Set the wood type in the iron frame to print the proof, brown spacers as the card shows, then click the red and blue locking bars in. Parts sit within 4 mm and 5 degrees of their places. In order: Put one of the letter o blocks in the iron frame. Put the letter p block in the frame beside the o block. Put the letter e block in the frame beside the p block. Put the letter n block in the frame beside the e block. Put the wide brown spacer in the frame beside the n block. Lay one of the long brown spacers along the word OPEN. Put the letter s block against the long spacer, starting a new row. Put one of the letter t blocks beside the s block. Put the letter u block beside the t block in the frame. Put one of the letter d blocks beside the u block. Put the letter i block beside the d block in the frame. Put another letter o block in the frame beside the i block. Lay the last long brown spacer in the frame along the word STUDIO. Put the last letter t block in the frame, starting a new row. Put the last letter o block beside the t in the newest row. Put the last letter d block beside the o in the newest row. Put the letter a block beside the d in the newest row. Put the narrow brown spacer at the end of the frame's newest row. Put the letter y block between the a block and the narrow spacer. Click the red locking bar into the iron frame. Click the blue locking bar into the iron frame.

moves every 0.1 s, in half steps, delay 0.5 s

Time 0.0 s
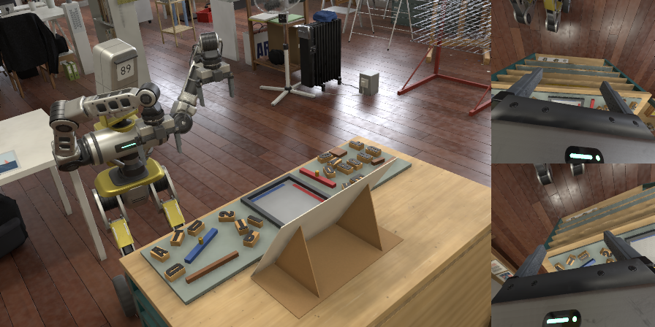C531 R416674564500600500588500548110e345633570 L459658632500600500588500548110e446632697

hold
R500496500 L500496500
R500486500e500486500 L500486500e500486500
R500474500e500472500 L500474500e500472500
R500462500e500462500 L500462500e500462500
R500452500e501460501 L500452500e500458497
R500448500e503458503 L500448500e498456496
R500454500e501458501 L500454500e499458499
R500460500e500458500 L500460500e500458500
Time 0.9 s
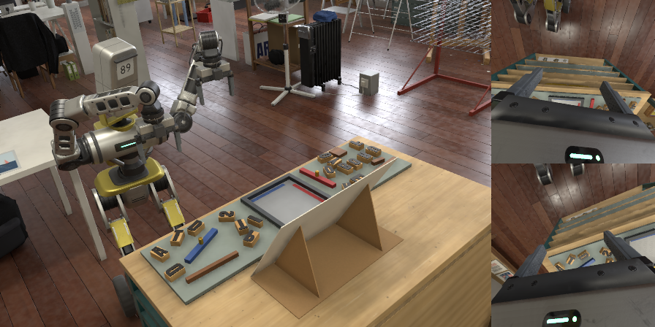C531 R416672564500600500588500548110e345632571 L459656632500600500588500548110e446631697

R500462500e500458500 L500460500e500458500
R500460500e500458500 L500460500e500458500
R500458500e500458500 L500458500e500458500
R500458500e500458500 L500458500e500458500
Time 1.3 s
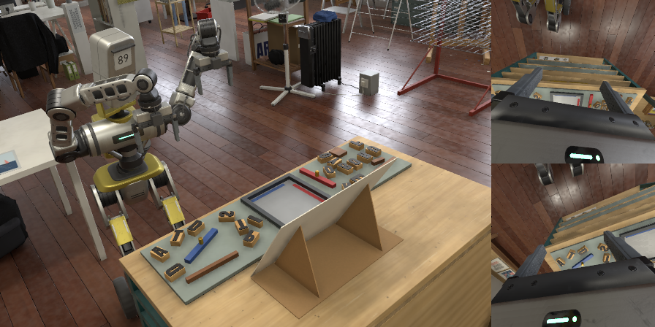C531 R415662564500600500588500548110e345624571 L459645632500600500588500548110e446622697

R500460500e499460499 L500460500e500460500
R500460500e500460500 L500460500e500460500
R500460500e500460500 L500460500e500460500
R500460500e500460500 L500460500e500460500
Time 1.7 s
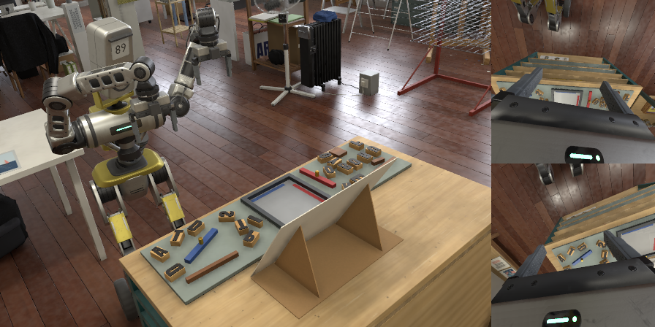C531 R416653564500600500588500548110e345615571 L459637632500600500588500548110e446613697

R500462500e499460499 L500462500e501460501
R500466500e497460497 L500468500e502462504
R500476500e498464496 L500478500e503468505
L500490500
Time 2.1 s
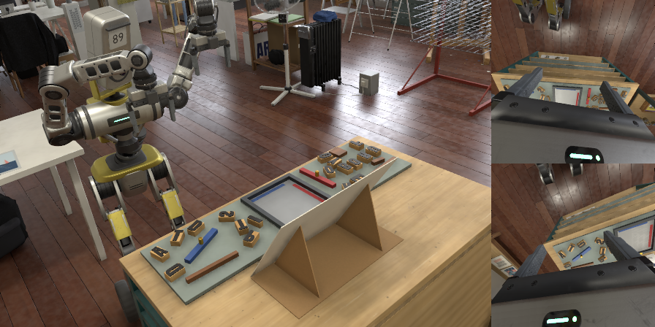C531 R416644564500600500588500548110e345606571 L459628632500600500588500548110e446604697

hold
hold
hold
hold
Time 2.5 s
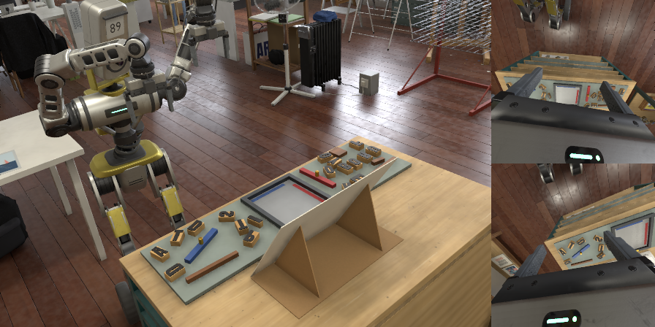C531 R416636564500600500588500548110e345597571 L459620632500600500588500548110e446595697

L500498500
B500500504
B500500512
B500500522
L500500503 B500500531
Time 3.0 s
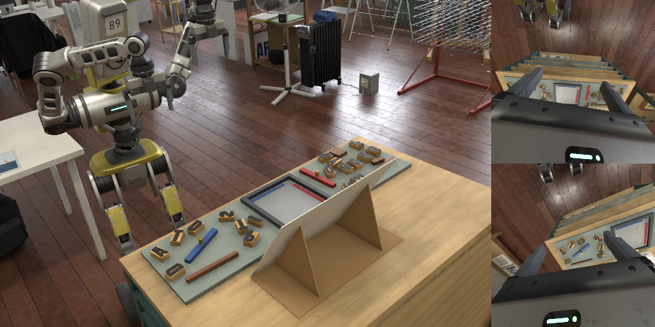C531 R415636564500600500588500548110e345595570 L459620632500600500588500548110e446593697

R501498501 B500500540
B500500548
R501500501 B500500556
B500500562
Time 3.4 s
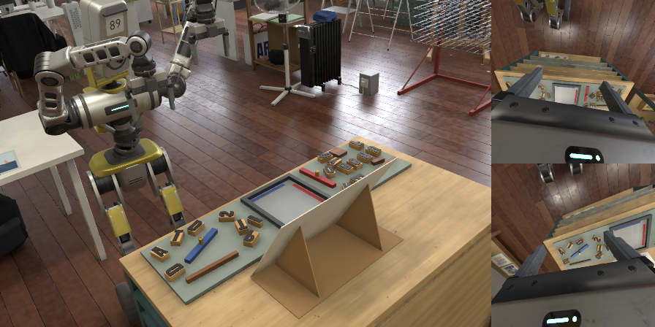C531 R417636565500600500586500550110e346595570 L459619635500600500586500550110e445593699

B500500568
B500500573
L500500503 B500500577
B500500580
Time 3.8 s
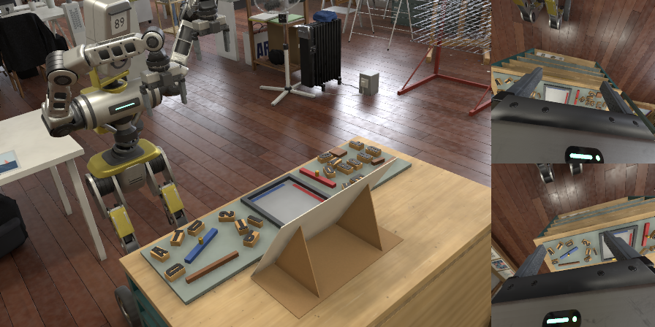C531 R428636574500600500579500561110e355595569 L460619648500600500579500561110e439593708

B500500582
B500500582
B500500581
B500500580
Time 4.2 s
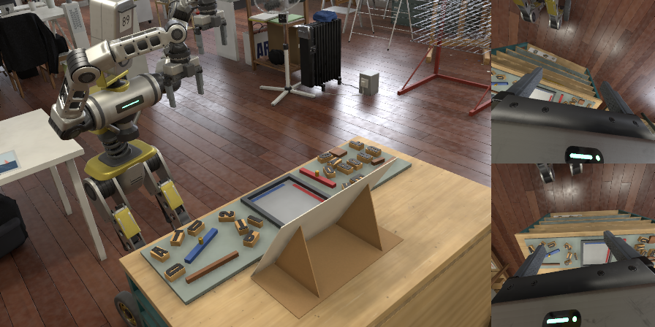C531 R442636590500600500565500576110e371595570 L458619669500600500565500576110e425593723

B500500577
B500500573
B500500568
R500500500 B500500562
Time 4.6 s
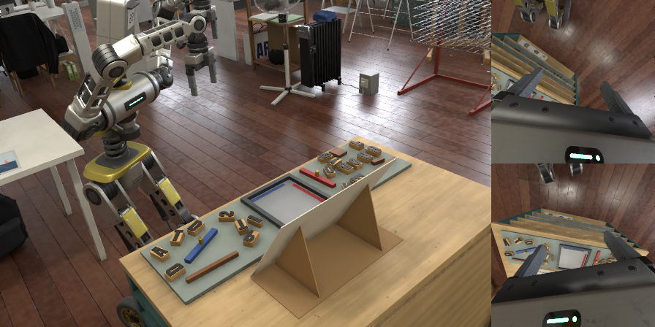C531 R453636611500600500545500589110e390595575 L450620692500600500545500590110e405594737

B500500556
L501500499 B500500548
B500500540
B500500531
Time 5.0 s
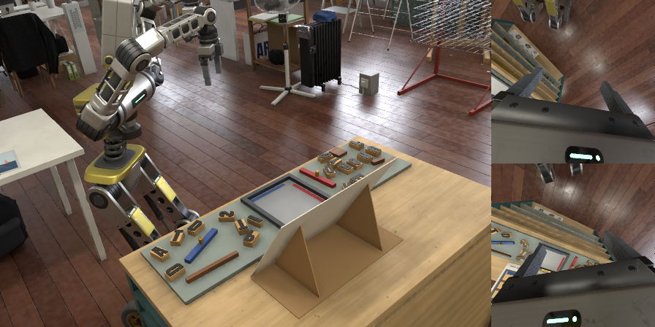C531 R459636634500600500523500597110e405595584 L437620712500600500523500597110e383594745

R500500497 L501498499 B500500522
B500500513
L501500499
hold
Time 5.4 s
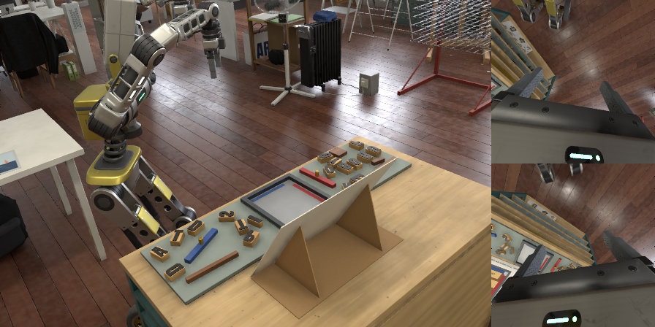C531 R460636650500600500507500600110e416595593 L426620723500600500507500600110e366594748

hold
hold
hold
B504500500
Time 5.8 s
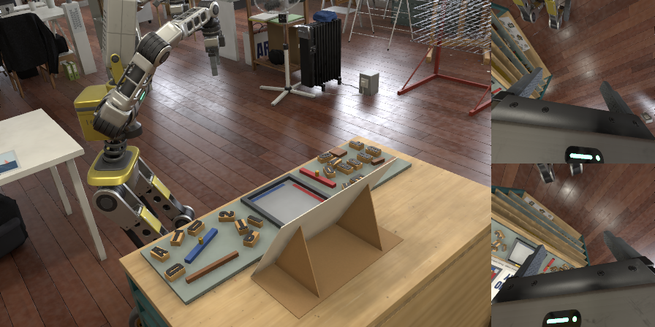C531 R460636655500600500502500600110e419595597 L422619727500600500501500600110e359593748

B513500499
B525500499
B537500499
B546500498
B554500497
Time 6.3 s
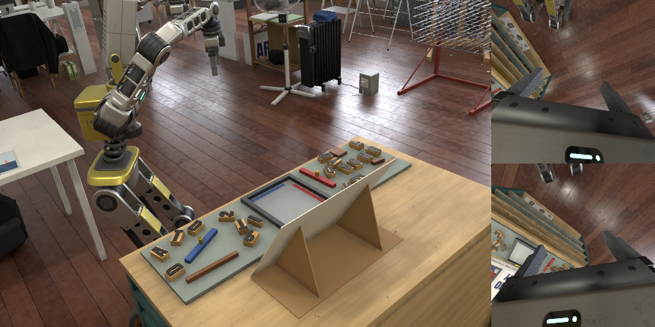C531 R460636655500600500502500600110e419595597 L422619727500600500502500600110e359593748

B560500497
B564500497
B566500497
B566500497
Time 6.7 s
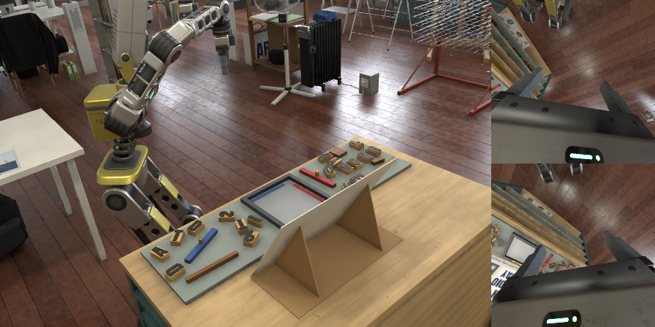C531 R472636655500600500502500600110e429595597 L434619726500600500502500600110e369593748

B565500498
B561499498
B555499497
B547500497
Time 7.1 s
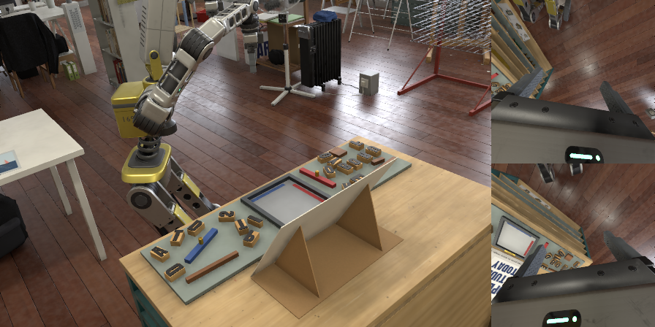C531 R494636653500600500503500600110e453595596 L458619725500600500503500600110e395593747

B538500498
B529500499
B518500500
B507500499
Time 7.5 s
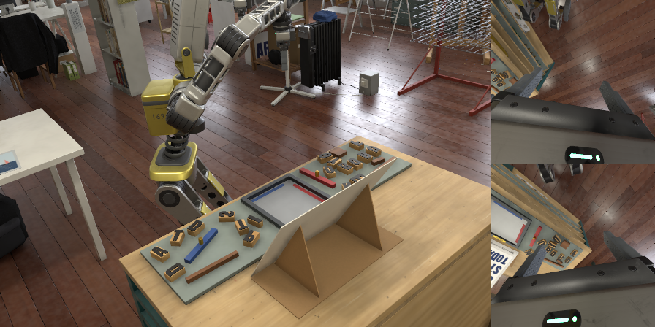C531 R526636651500600500504500600110e481595594 L490620724500600500504500600110e424593746

B500500494
B499500484
B500500472
B500500461
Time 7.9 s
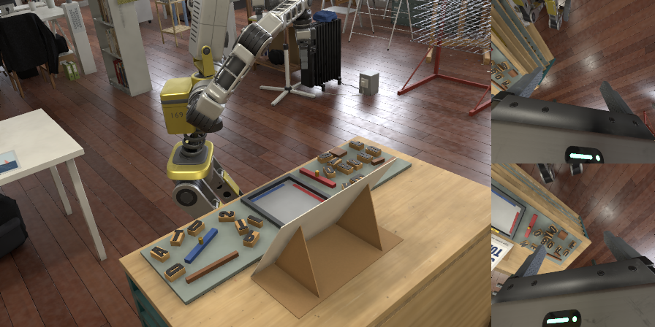C531 R540636650500600500504500600110e498595593 L504620723500600500504500600110e442593746

L503500497 B500500452
R499500499 B500500444
R500500497 B501500436
B501500430
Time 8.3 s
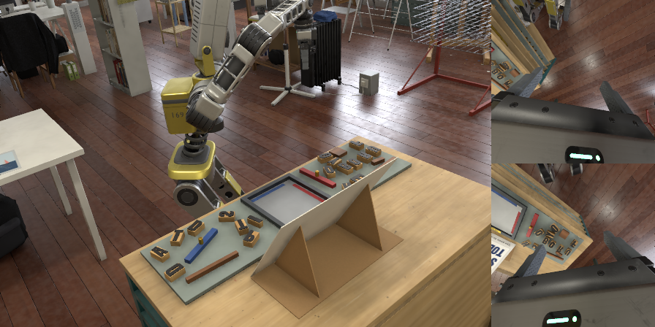C531 R541636647500600500507500600110e498595592 L508619721500600500507500600110e446593745

B500500425
L500500500 B500500422
B500500421
B500500421
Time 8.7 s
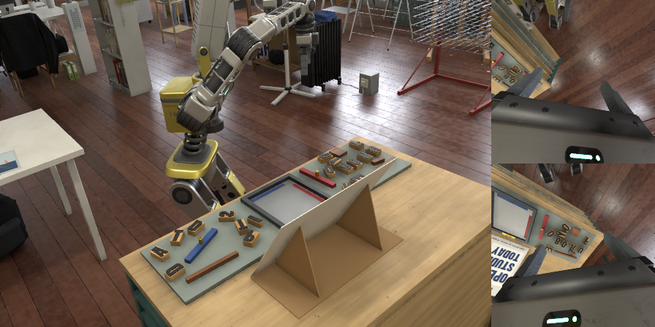C531 R540636632500600500522500597110e490595584 L519619709500600500522500597110e459593744

B500500422
B500500425
B500500430
B500500436
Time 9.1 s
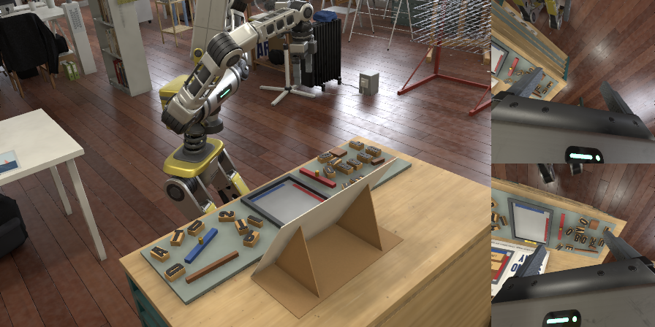C531 R535636609500600500544500590110e476595575 L531619690500600500544500590110e481593737

B500500444
B500500452
B500500462
L500500503 B500500472
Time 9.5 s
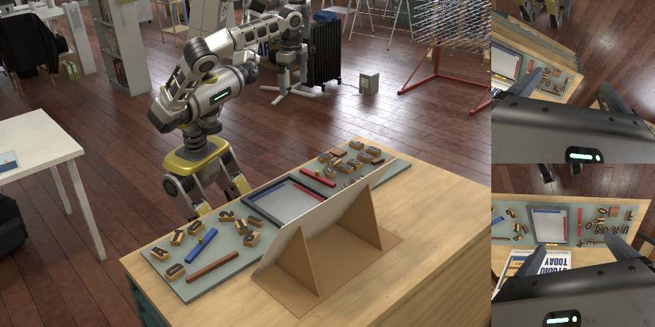C531 R524636589500600500563500578110e459595568 L539619668500600500563500578110e501593725

R501500501 B500500483
L500500503
hold
hold
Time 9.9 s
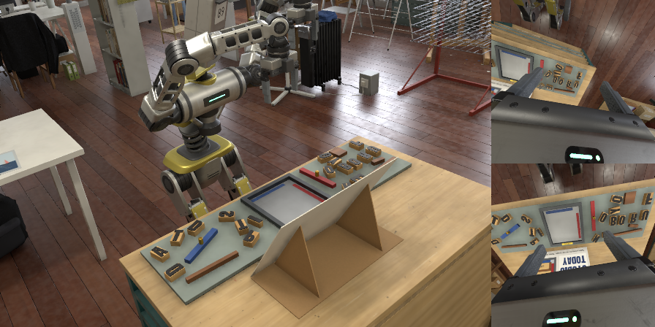C531 R514636576500600500575500566110e445595567 L542619652500600500575500566110e514593714

hold
hold
B501500496
B504500488
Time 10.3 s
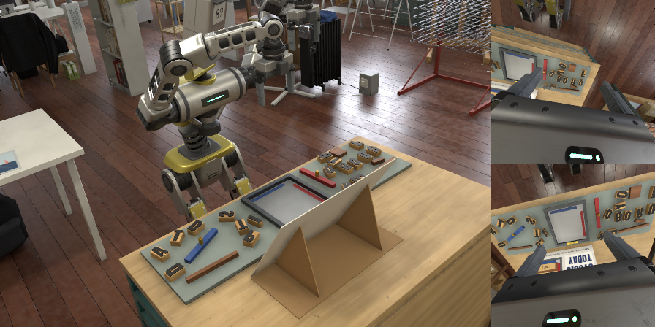C531 R511636573500600500578500563110e441595567 L542619648500600500578500563110e518593710

B505500483
B504500488
hold
hold
hold
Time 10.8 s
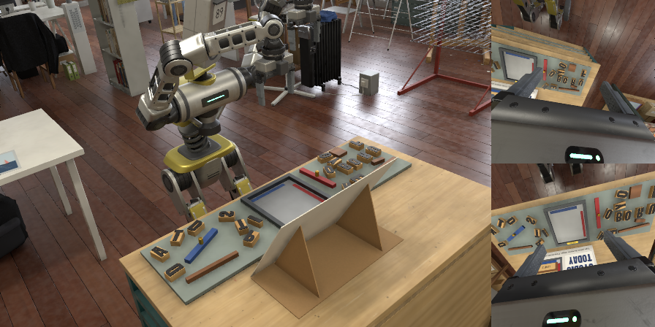C531 R511636573500600500578500563110e441595566 L542619647500600500578500563110e518593710

hold
hold
L501500501
L507504507
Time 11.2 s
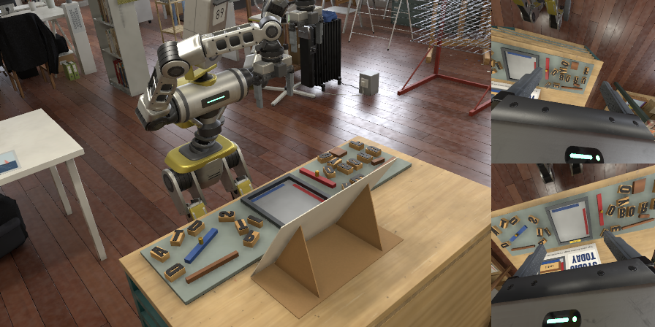C531 R510636569500600500580500560110e439595565 L543619643500600500580500560110e521593706

L518510513496502502500
L528516520493504502500e513522522
L538522526492506500500e516530527
L544530532492508500500e522538533
L550542534490510502500e527548535
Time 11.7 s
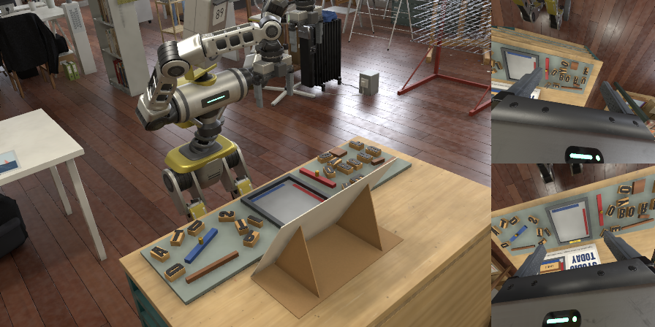C531 R510636569500600500580500560110e439595565 L543619644500600500580500560110e521593706

L554554532489512503500e532558536
L558564528489516503500e537568533
L556576521490522502500e543574527
L554586511490528502500
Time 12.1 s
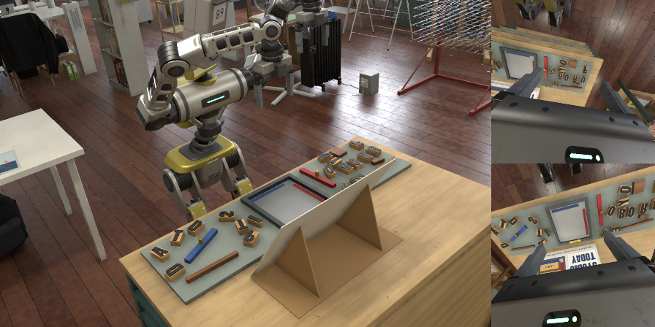C531 R510636569500600500580500560110e439595565 L550623648499600495582504558110e524598710

L548594497489534501500
L543602479490538499500e554592500
L533604463493544496500e559590483
L524602443493550496500e559588470
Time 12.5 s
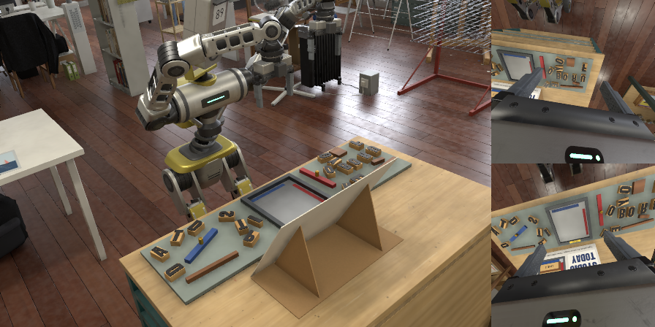C531 R510636569500600500580500560110e439595565 L562636655496599487587510548110e531610718

L513598428493556496500e560586457
L500592416494560495500e556578443
L489584407494562492500e553568432
Re500500500 L480576402497564492500e548556422
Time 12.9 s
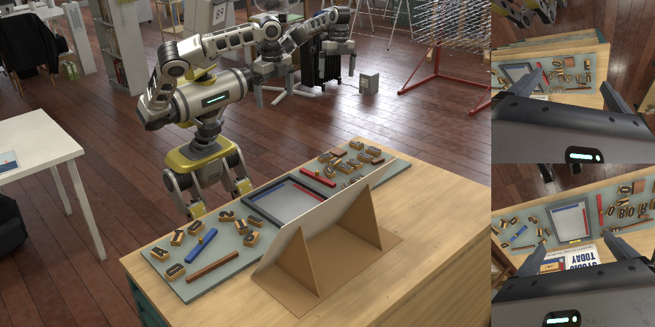C531 R510636570500600500580500560110e439595565 L572657653491598481596514522110e541629721

L472568402498566493500e543542415
L468556404498566490500e537532410
L462552410501564490500e530524409
L460542419501562487500e523514411
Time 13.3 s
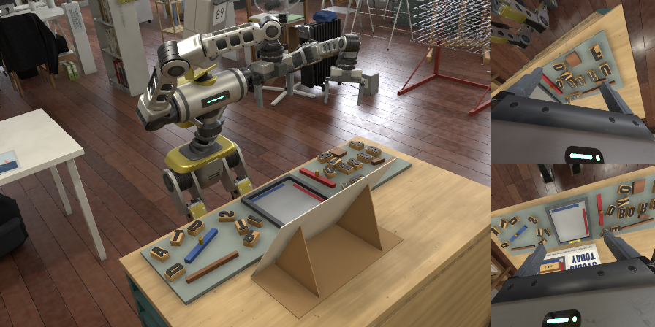C531 R510636570500600500580500560110e439595565 L574675639486597481598511485110e554647711

L459536426502558486500e517506418
L462530434503552484500e511502424
L467522444503548484500e507494432
L472516453504542487500e504492442
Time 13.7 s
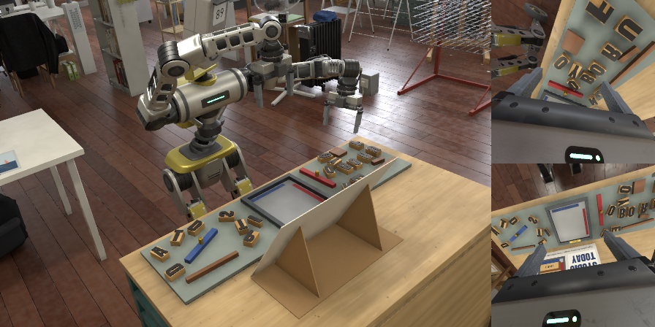C531 R510636569500600500580500560110e439595565 L567691616484598488576505436110e564658693

L478512462502534489500e502492453
L483510471502528489500e499492459
L486506480502520491500e500492473
L492504488501512496500
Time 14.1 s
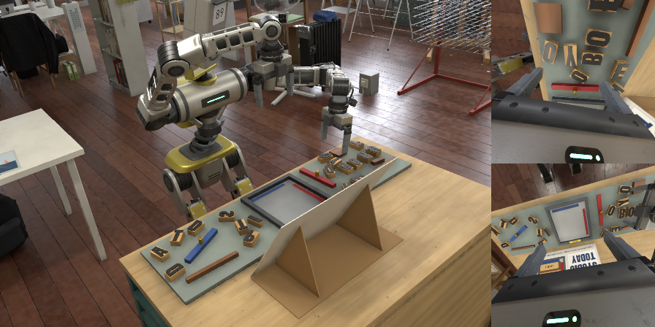C531 R510636569500600500580500560110e439595565 L559699600491599496543500410110e567660675

L497502495
hold
hold
hold
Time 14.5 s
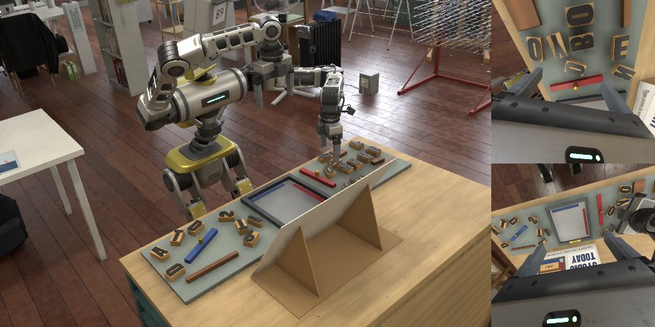C531 R510636569500600500580500560110e439595565 L554701593499600500520500402110e568658664

R492512488500512500460 L500518500500500500460
R481526470500528500460 L500536500500500500460
R464548444500552500469 L500538500500500500463
R452568422500572500500e444496461 L500528500
R443578411500584500500e440498462 L500514500
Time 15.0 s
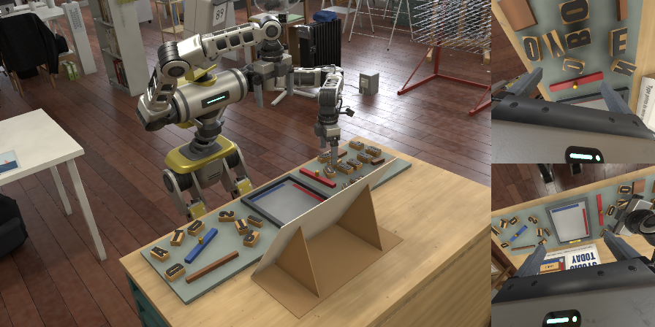C531 R510636569500600500580500560110e439595566 L553702592500600500516500401110e568657661

R440580408500588500500 L500506500
R441582407500590500500e446528446
R441584407500590500500e445550429 L500500500
R439584406500590500500e446564425
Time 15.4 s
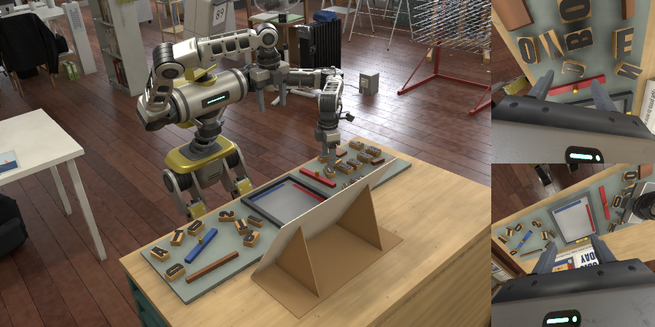C531 R506642563500600500591500542064e434595561 L553707591500600500516500401066e568660662

R439582406500590500500e447570434
R441582407500590500500e449570443
R441584407499590501500e453570453
R441584407499590501500e457570461
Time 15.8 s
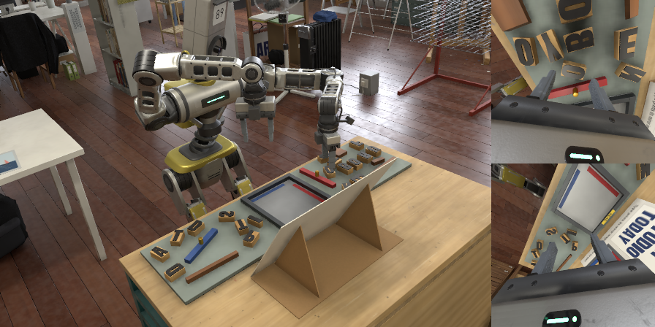C531 R493659544500600500598500479064e422598552 L553709592500600500516500401064e568660662

R441584407499590501500e460568470
R441582407500590500500e466566475
R442580408500588500500e475560480
R449574416497580500500
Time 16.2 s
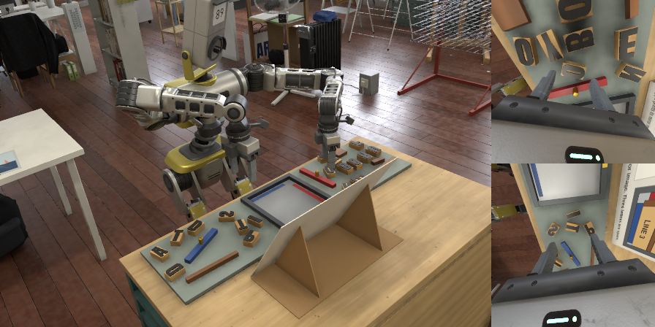C531 R480677524500600501564500423064e410612537 L553709592500600500516500401064e568660662

R456562432497566500500
R472538456497542500500e495530493
R487516478500520500500e496524496
R497504492500506500500
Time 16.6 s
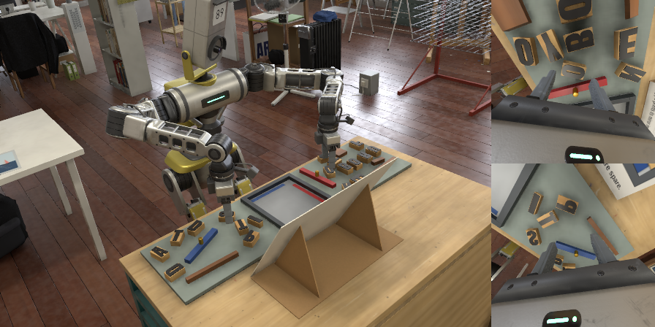C531 R467695504500600501502501400064e402627530 L553709592500600500516500401064e568660662

hold
hold
hold
R501500501500500500500
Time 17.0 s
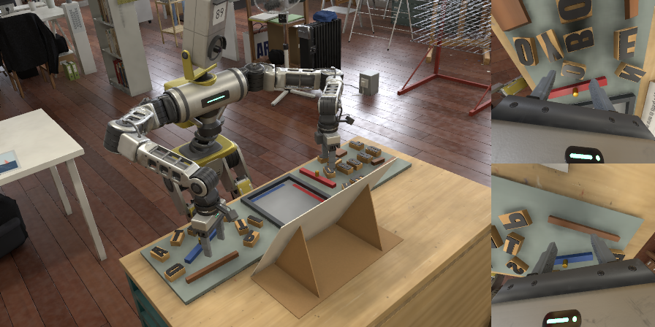C531 R458708489500600500455500411064e400636528 L553709591500600500516500401064e568660662

hold
L503508500
L503518500
L503532500
L501540501
L500532500
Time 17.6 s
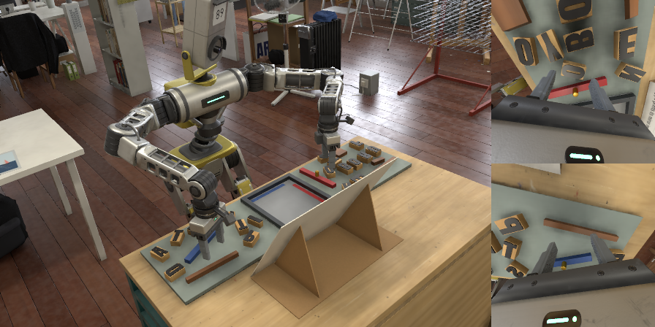C531 R457709488500600500452500412064e399637528 L553709592500600500516500401064e568660662

L500518500
hold
hold
hold
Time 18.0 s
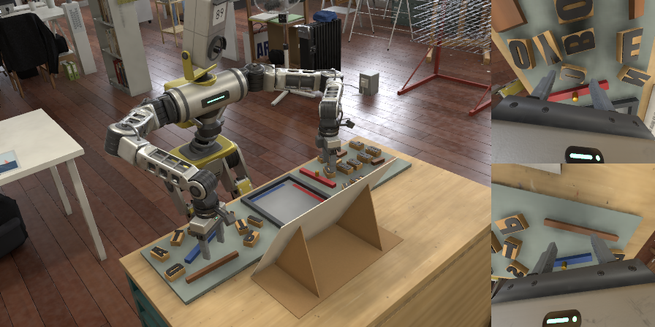C531 R457709488500600500452500412064e400637528 L554714591500600500516500401064e567662662

L500500500500500500479
hold
hold
hold
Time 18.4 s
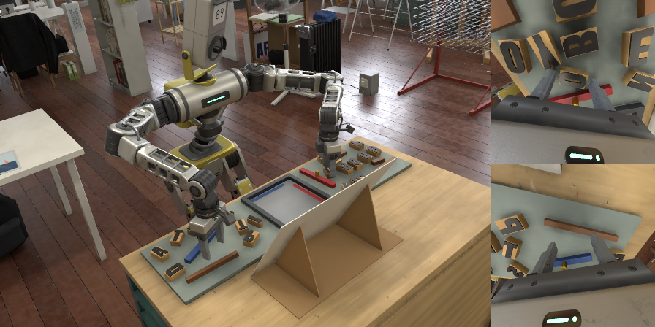C531 R457709488500600500452500412064e400637528 L554717591500600500516500401064e567663662

L500492500
L500480500500500500492
L499464499
L497450495
L483454477500496500500
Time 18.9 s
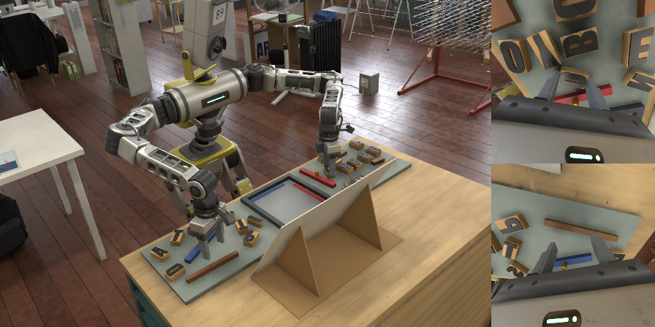C531 R457709488500600500452500412064e400637528 L554718591500600500516500401050e567663662

L465474450500488500500
L446490419500482500500
L432498399500478500500
L423500388500476500500e458496379
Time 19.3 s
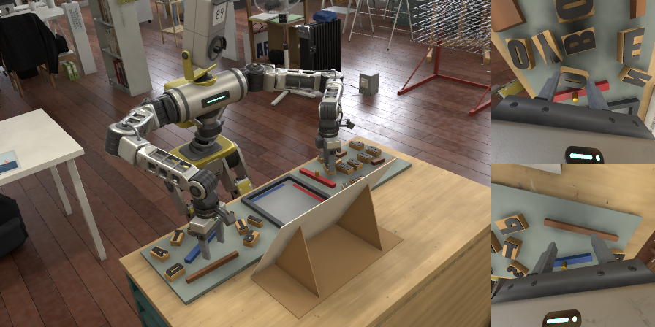C531 R457709488500600500452500412064e400637528 L554712591500600500516500401050e567662662

L420500386500476500500
L420500386499476499500
L420500386499474499500
L420500386499474499500
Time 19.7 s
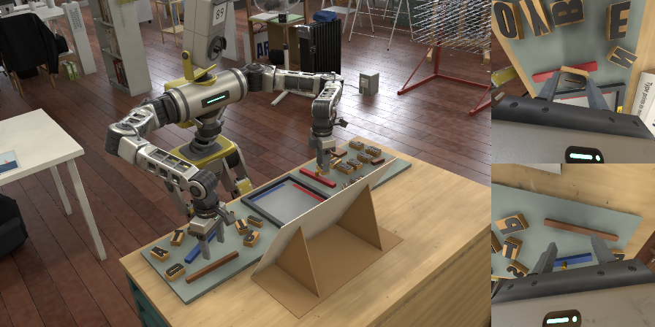C531 R457709488500600500452500412064e399637528 L547707581500600500524500403050e566661651

L421502387497476500500
L432506402497480500500
L451510426497484500500
L471510455499490499500
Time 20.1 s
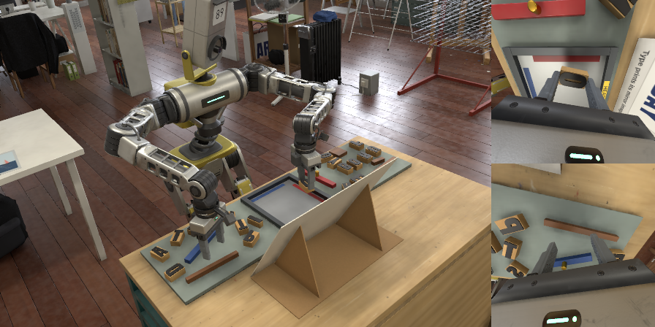C531 R457709488500600500452500412064e400637528 L528707554500600501543501410050e554660624

L489506479
hold
L501502499497500500500
hold
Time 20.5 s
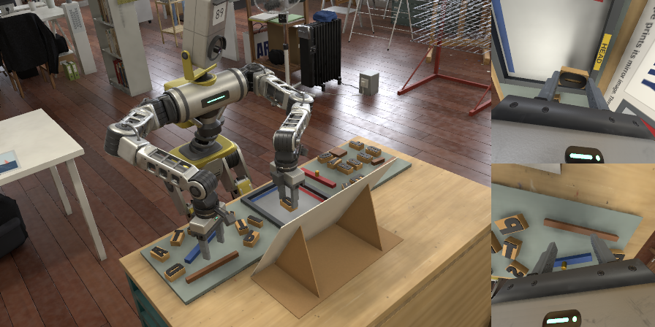C531 R457709488500600500452500412064e400637528 L512708533499600501557501418050e531658604

hold
hold
L503506500501498501500
L504514498
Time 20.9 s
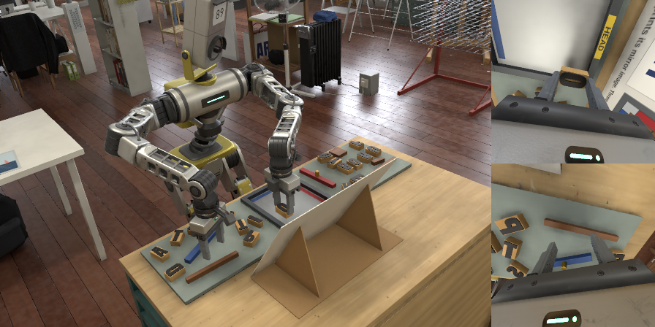C531 R457709488500600500452500412064e400637528 L509709528500600500560500420050e522657599

L501524499
L500532500
L500528500
L500518497
L498508493
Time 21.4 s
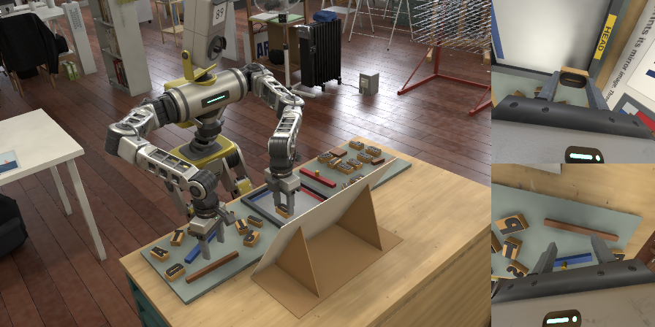C531 R457709488500600500452500412064e400637528 L510709528500600500560500420050e522658599

L497504489
L497500489
hold
hold
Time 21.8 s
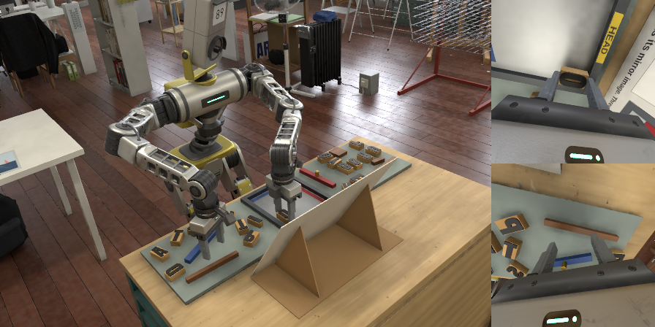C531 R457709488500600500452500412064e400637528 L510715528499600500561501420050e522661599

L501500499
hold
hold
L501502499499500499510
